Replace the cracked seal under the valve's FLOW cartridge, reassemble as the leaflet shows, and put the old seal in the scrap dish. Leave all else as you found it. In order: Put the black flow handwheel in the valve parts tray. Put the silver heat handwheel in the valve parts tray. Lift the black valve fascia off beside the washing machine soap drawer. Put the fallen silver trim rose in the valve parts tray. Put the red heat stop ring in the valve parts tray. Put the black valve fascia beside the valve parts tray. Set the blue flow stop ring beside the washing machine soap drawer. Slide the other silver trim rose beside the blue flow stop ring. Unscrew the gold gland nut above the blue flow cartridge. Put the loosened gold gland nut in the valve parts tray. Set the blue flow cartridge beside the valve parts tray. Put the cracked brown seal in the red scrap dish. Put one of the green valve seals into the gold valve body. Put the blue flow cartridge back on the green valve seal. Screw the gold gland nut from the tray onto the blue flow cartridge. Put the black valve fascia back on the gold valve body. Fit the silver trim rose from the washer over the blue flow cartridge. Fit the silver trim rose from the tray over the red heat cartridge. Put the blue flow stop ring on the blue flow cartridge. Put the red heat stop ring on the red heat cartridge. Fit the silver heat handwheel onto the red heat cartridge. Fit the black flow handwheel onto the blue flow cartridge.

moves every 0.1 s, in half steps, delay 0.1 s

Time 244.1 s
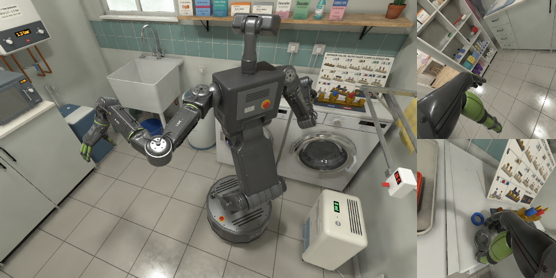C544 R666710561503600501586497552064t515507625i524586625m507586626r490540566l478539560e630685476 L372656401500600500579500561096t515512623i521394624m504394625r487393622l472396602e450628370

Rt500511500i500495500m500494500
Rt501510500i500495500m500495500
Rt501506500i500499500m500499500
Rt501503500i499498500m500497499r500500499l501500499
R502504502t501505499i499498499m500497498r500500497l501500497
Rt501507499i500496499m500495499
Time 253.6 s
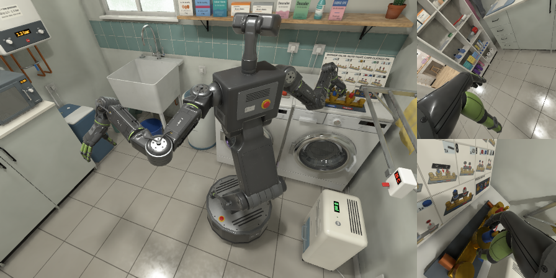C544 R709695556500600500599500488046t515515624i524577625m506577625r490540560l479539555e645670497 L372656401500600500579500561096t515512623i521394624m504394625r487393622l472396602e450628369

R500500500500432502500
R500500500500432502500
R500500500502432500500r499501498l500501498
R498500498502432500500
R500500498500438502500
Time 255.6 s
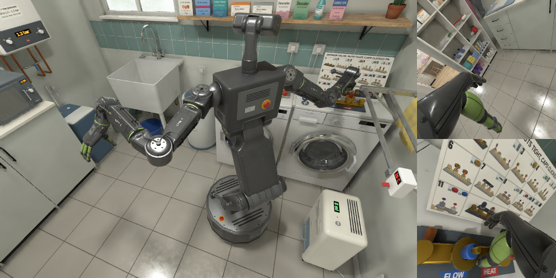C544 R723694562500600500567500575074t509500623i524589625m506589625r490540563l479539556e654660492 L372656401500600500579500561096t515512623i521394624m504394625r487393622l472396602e450628370

R472496549t509505501r500500502l500500501
R454498530t510499500l500500501e495512493
R446498511t509495500r500501501
R449500488t506492500r500501501l500501501
R457498470t502491500
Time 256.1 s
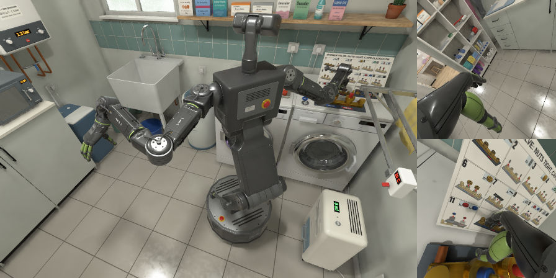C544 R716694572500600500567500575062t518512624i524589625m506589625r490540566l479538559e653660495 L372656402500600500579500561096t515512623i521394624m504394625r487393622l472396602e450628370

R475498457t499493500
R494500451t496494500
R515498458t495497500
R535498466t493500500
R546500484t493503500
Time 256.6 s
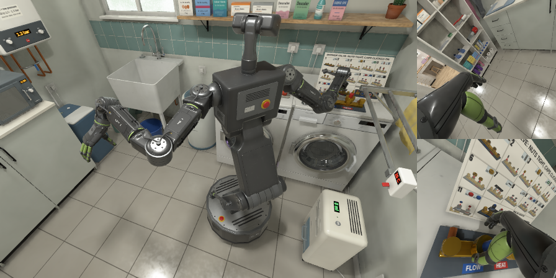C544 R711694561500600500567500574075t521499624i524589625m506589625r490540566l478539559e650666484 L372656401500600500579500561096t515512623i521394624m504394625r487393622l472396602e450628369

R550500502t493506500
R545500526t496509500
R535498545t499509500
R513496554t503509501
R493496556500500498500t505506501
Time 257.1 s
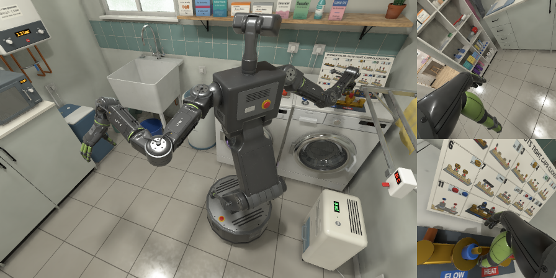C544 R723694562499600500567501574072t509502623i524589625m506589625r490540566l478539559e654659492 L372656401500600500579500561096t515512623i521394624m504394625r487393622l472396602e449628370

R470496547t508504501
R456498533t509499501
R448498512t509495501
R447498489t506492500
R458500468t502490500
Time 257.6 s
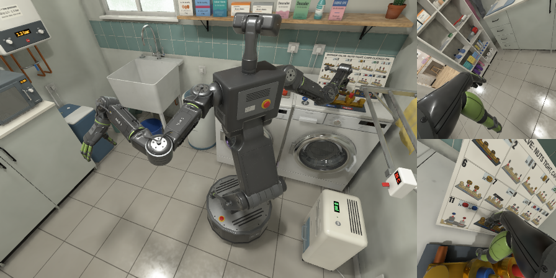C544 R716694572500600500566500575061t517513625i524589625m506589625r490540566l478539559e653660495 L372656401500600500579500561096t515512623i521394624m504394625r487393622l472396602e450628370

R473500456t499490499
R496500451t496491499
R514500451t494493499
R533500464t492497500
R547500482t492501500
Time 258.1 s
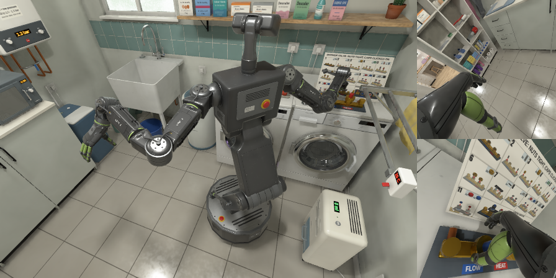C544 R711694561500600500567500574075t521499624i524589625m506589625r490540566l478539559e650666484 L372656401500600500579500561096t515512623i521394624m504394625r487393622l472396602e450628369

R550498506t494504500
R545500526t496506500
R531500542t499506500
R513498554t503506501
R491496553t505505501
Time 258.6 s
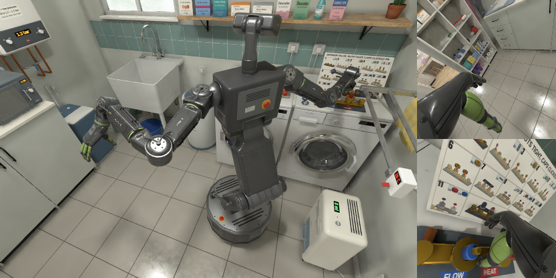C544 R723694562500600500567500575072t509502623i524589625m506589625r490540566l478539559e654659492 L372656401500600500579500561096t515512623i521394624m504394625r487393622l472396602e449628370

R470496547t508504501
R454498532t510499501e495514493
R444498511t509495501
R447500487t507492500
R458500468t502491500
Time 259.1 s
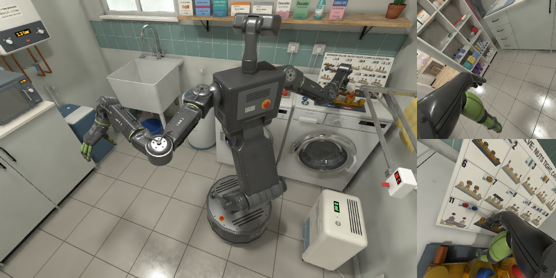C544 R716694572500600500566500575062t517512625i524589625m506589625r490540566l478539559e654660495 L372656402500600500579500561096t515512623i521394624m504394625r487393622l472396602e450628370

R473500454t499491499
R492500449t496492499
R514500453t494494499
R533502462t492498500
R547502482t491502500
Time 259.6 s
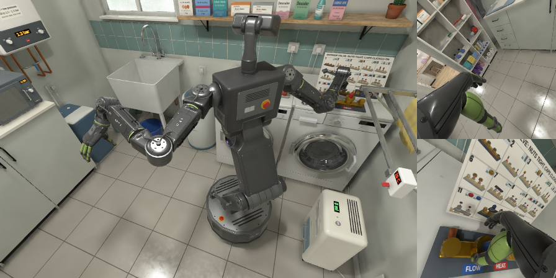C544 R711694561500600500567500574075t522499624i524589625m506589625r490540566l478539559e651665484 L372656401500600500579500561096t515512623i521394624m504394625r487393622l472396602e450628370

R550500502t492504500
R545500526t495507500
R533500542t499507500
R512498552t502506501
R491496555t505505501
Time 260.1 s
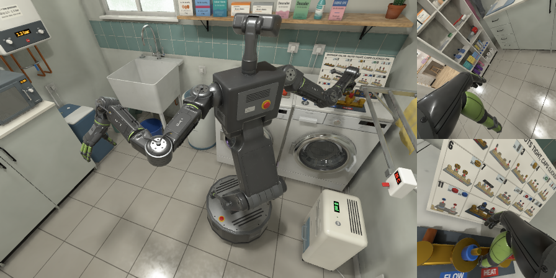C544 R723694562500600500567500575072t508501623i524589625m506589625r490540566l478539559e654659491 L372656401500600500579500561096t515512623i521394624m504394625r487393622l472396602e449628370

R470496547t508503501
R454498530t509500501
R446500509t509496501
R447500487t505494500
R458500468t502493500
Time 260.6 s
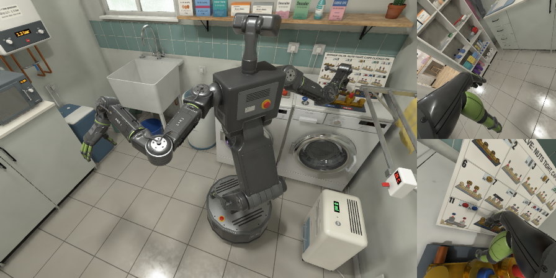C544 R716694572500600500566500575063t517510625i524589625m506589625r490540566l478539559e653660495 L372656401500600500579500561096t515512623i521394624m504394625r487393622l472396602e450628370

R473500454t499493499
R494500449t497495499e494512455
R510500453t494497500
R501500462t493501500
R487500472t494503500
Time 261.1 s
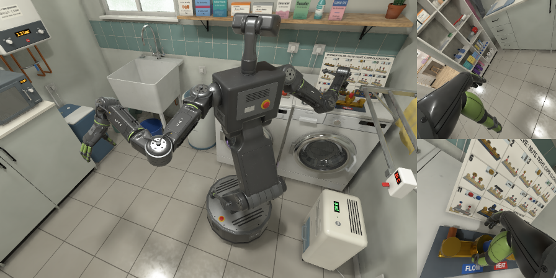C544 R711694561500600500567500574075t520499624i524589625m506589625r490540566l478539559e651665483 L372656401500600500579500561096t515512623i521394624m504394625r487393622l472396602e450628370

R486500486t498503500
Rt500502500
R498498502t501502500
hold
Rt500507500i500494500m500494500
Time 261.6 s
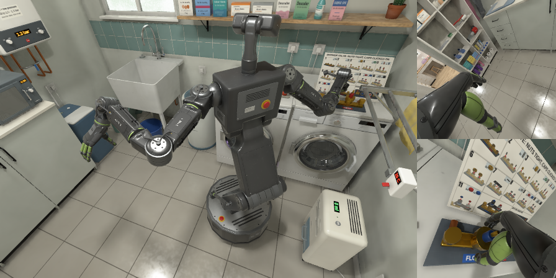C544 R709694557500600500567500575070t515504624i524589625m506589625r490540566l478539559e649667480 L372656401500600500579500561096t515512623i521394624m504394625r487393622l472396602e450628370

Rt500513500i500488500m500488500
R498496502t500513500i500488500m500488500
Rt500511500i500488500m500488500
R500494502t500501500i500499500m500499500
Rt501509499i499496499m500496498r500500498l501500499
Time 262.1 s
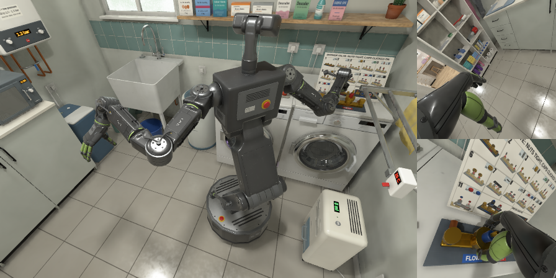C544 R709694557500600500567500575049t515514624i524578626m506578626r490540566l478539559e649667480 L372656401500600500579500561096t515512623i521394624m504394625r487393622l472396602e450628370

R498492502t502518497i499493498m500493497r500500497l501500497
R498488502t502520497i499491499m500491498r500500497
R498488502t501521497i499489499m500489498r500500497l501500497
R498492502i499488499r500500497
Rr500500497l500500498
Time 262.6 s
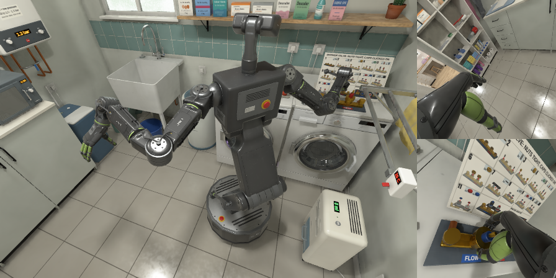C544 R709692557500600500567500575047t515515624i524578626m506578625r490540562l479539556e650666480 L372656401500600500579500561096t515512623i521394624m504394625r487393622l472396602e450628370

Rt502521496r500500497l500500498
hold
R500494500r500501497l500501498
R500476500
R498458502
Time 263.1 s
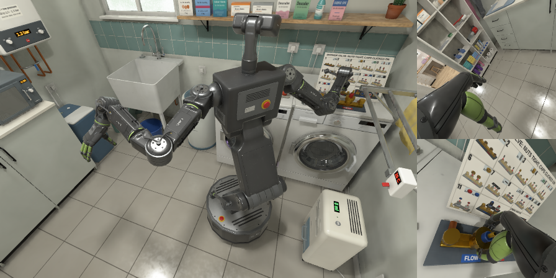C544 R709690557500600500567500575047t515515624i524577626m506577625r490541558l479540552e650665480 L372656401500600500579500561096t515512623i521394624m504394625r487393622l472396602e450628370

R498446502r499501499l500501499
R498440502
R489440511
R475450521r500501499l500501499
R451466540
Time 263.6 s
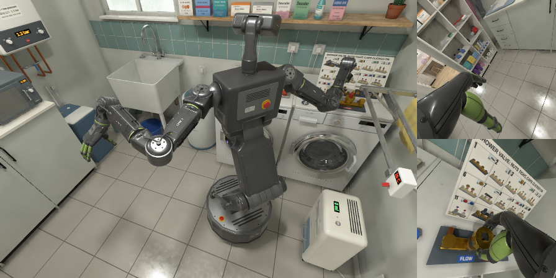C544 R707677558500600500566500575047t515515624i524577626m506577625r490542557l478541551e653661482 L372656401500600500579500561096t515512623i521394624m504394625r487393622l472396602e450628370

R429482556
R417490564500498500500e501498520
R415496566e503494523
R415500564500498500500
R417502566500496500500
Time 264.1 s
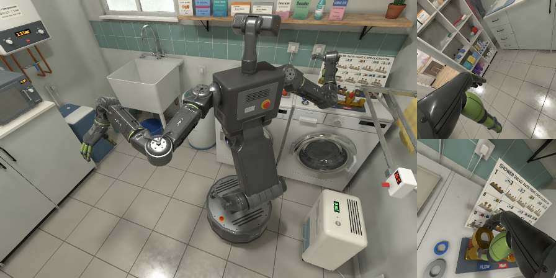C544 R687674573500600500566500575047t515515624i524577626m506577625r490542556l478542551e654660488 L372656401500600500579500561096t515512623i521394624m504394625r487393622l472396602e450628370

R417508566
R417512564502498502500
R417516564502498502500e503482539
R417520564500496500500
R418522562
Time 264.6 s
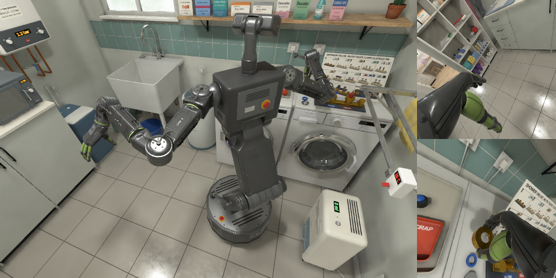C544 R665678591500600500564500577047t515515624i524577626m506577625r490542556l478542551e654657498 L372656401500600500579500561096t515512623i521394624m504394625r487393622l472396602e450628370

R415524564502498502500
R415524564502496502500e496462560
R415524564e492460564
R418522562e477480568
R422520561502498500500e457516567
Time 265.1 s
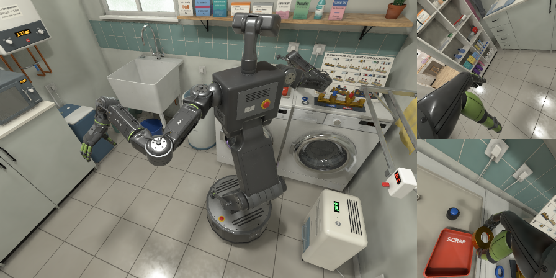C544 R642685607500600499563500578047t515515624i524577626m506577625r490542556l478542551e653648514 L372656401500600500579500561096t515512623i521394624m504394625r487393622l472396602e450628370

R420518562502496500500
R413520564
R415526564502496500500
R420534560502496500500
R432546548
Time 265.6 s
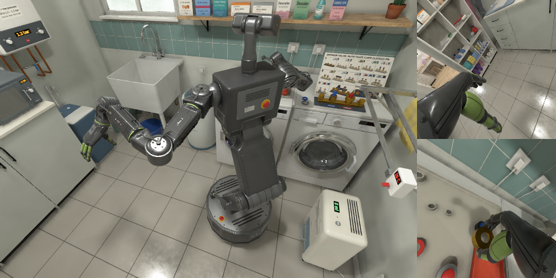C544 R621693624500600500561500579047t515515624i524577626m506577625r490542556l478542551e636657533 L372656402500600500579500561096t515512623i521394624m504394625r487393622l472396602e450628370

R447560536500498500500
R471558523
R489546509502498500500
R500534500
R502524496
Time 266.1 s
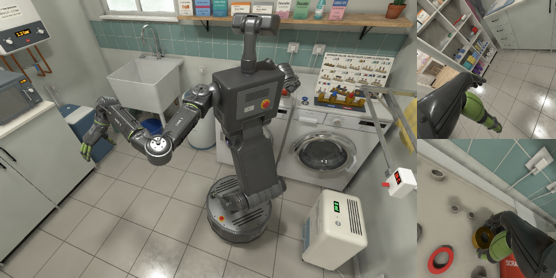C544 R611707631500600499560500580047t515515624i524577626m506577625r490542556l478542551e622663539 L371656402500600500579500561096t515512623i521394624m504394625r487393622l472396602e450628370

R502512498
hold
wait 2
Rt501513498i499493499m500495499
Rt500502500i500499500m500499500
R502506498t500498500i500502500m500502500
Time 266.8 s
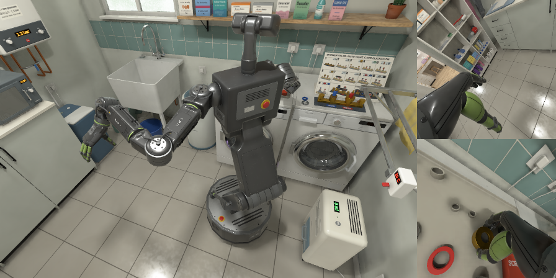C544 R612709631500600501560499580048t515515624i524578626m506577625r490542556l478542551e622664539 L371656401500600500579500561096t515512623i521394624m504394625r487393622l472396602e450628370

R502500498t500497500i500504500m500504500
R500480498t500495500i500506500m500506500r500499501l500499501
R504454497m500505500r500497503
R522434487500502500500t500498500r500498506l501498505
R542426471i499500500l501499503
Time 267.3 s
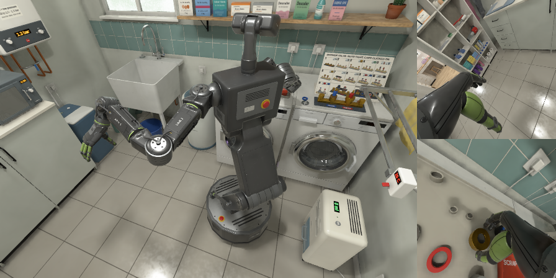C544 R612702630500600500560500580060t515509624i524584626m506584625r490540558l478541552e623663539 L371656402500600500579500561096t515512623i521394624m504394625r487393622l472396602e450628370

R562438453r500500503l501499506e571468465
R578454441498502502500r500500502e583460450
R587466436498504502500r500500502l500499504
R587470436r500500502
R582472438498502500500r500500502e569454432
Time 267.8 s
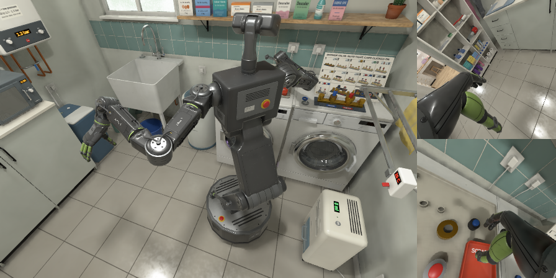C544 R631688616500600500562500579060t515509624i523584626m506584625r490540564l478539559e642653528 L372656401500600500579500561096t515512623i521394624m504394625r487393622l472396602e450628370

R578470441498502500500r500500502e546480435
R578470443498504500500e530506435
R584470438e518524434
R587468436498504500500e510532437
R587468434e503532442
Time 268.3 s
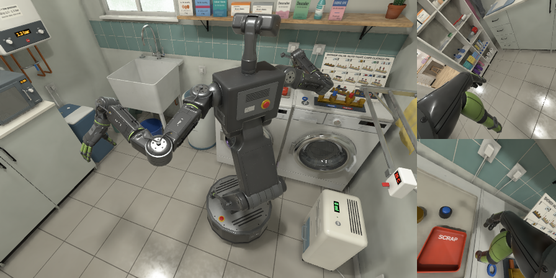C544 R652679600500600500563500578060t515509624i523584626m506584625r490540566l478539560e654650510 L372656401500600500579500561096t515512623i521394624m504394625r487393622l472396602e450628369

R585472436498504500500e501528448
R584472438
R585476436
R585482436498504500500
R585488434
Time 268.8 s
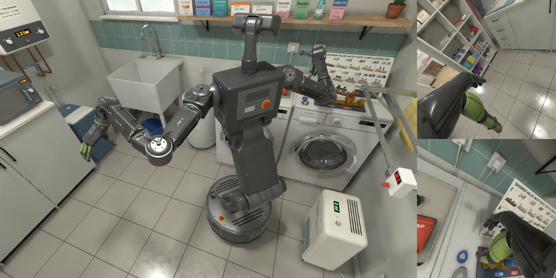C544 R675671582499600500564500577060t515509624i523584626m506584625r490540566l478539560e655657496 L372656401500600500579500561096t515512623i521394624m504394625r487393622l472396602e450628370

R585492434
R585498434498502498500
R585502436498504498500
R580506438e503496472
R578510441500502500500
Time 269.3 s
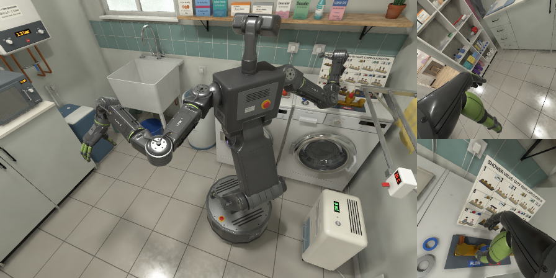C544 R699670564500600500566500575060t515509624i523584626m506584625r490540566l478539560e654660487 L372656401500600500579500561096t515512623i521394624m504394625r487393622l472396602e450628370

R556520459
R525532481
R505526495
hold
R498500504
